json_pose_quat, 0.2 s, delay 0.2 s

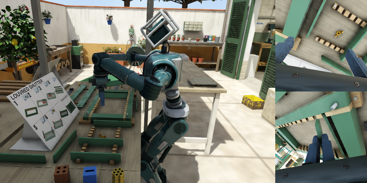R 449 -142 118, -10 59 -80, -24 -79 -56, 7. L 375 383 186, 0 0 -100, -27 96 0, 110. Base. Camera 172 1317 569, 2 -94 -34, -100 -3 3
{"right": {"position": [0.449, -0.142, 0.118], "rotation": [0.307, -0.943, 0.098, 0.087], "gripper": 0.007}, "left": {"position": [0.375, 0.383, 0.186], "rotation": [0.001, 0.135, -0.991, 0.000], "gripper": 0.110}, "base": [0.000, 0.000, 0.000]}

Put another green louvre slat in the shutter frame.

{"right": {"position": [0.439, -0.117, 0.090], "rotation": [0.342, -0.938, -0.024, 0.053], "gripper": 0.000}, "left": {"position": [0.375, 0.382, 0.186]}}
